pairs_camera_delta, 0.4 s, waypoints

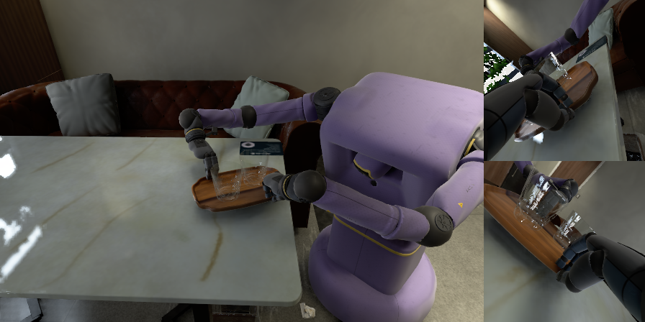R -98 43 955, 12 97 20, 38 14 -91, 0, tips 15 33 104, 26 48 105, 7 48 105. L 88 100 857, -17 67 73, 47 70 -53, 0, tips 19 -33 104, 26 -48 105, 7 -48 105. Camera 596, -1 -85 -53

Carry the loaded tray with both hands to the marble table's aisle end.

R: position x=+5 y=-1 z=+42 rotation rx=-0.2 ry=+0.4 rz=+0.1 thumb thumb_x=+5 thumb_y=+26 thumb_z=-13 index index_x=+0 index_y=-15 index_z=-9 middle middle_x=+0 middle_y=-6 middle_z=-3 | L: position x=+2 y=-2 z=+42 rotation rx=+0.3 ry=-0.4 rz=+0.0 thumb thumb_x=+2 thumb_y=-26 thumb_z=-13 index index_x=+0 index_y=+15 index_z=-9 middle middle_x=+0 middle_y=+6 middle_z=-3
